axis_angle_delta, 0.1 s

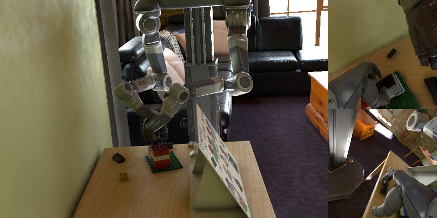R 300 -170 64, 0 0 -100, -14 99 0, 77, tips 15 0 124, 24 92 125, 6 93 125, -10 40 66, -22 39 59. L 461 -114 81, -2 1 -100, -47 88 2, 15, tips 17 -24 106, 18 -65 108, 6 -43 74, -10 -41 66, -21 -39 59. Base. Camera 2005 336 777, -92 -24 -32, -23 97 -8

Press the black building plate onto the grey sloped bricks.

right position: 0.0 0.0 0.0; rotation: -0.99 -0.13 0.05 0.1; gripper: 7.7; thumb: 0.0 -0.1 0.0; index: 0.0 0.1 0.0; middle: 0.0 0.1 0.0; ring: 0.0 0.0 0.0; little: 0.0 0.0 0.0
left position: 0.1 -0.1 -0.1; rotation: -0.60 -0.65 -0.47 1.1; gripper: 0.9; thumb: 0.0 -0.4 0.0; index: 0.0 0.5 0.0; middle: 0.0 0.0 0.0; ring: 0.0 0.0 0.0; little: 0.0 0.0 0.0
base: 0.0 0.0 0.0
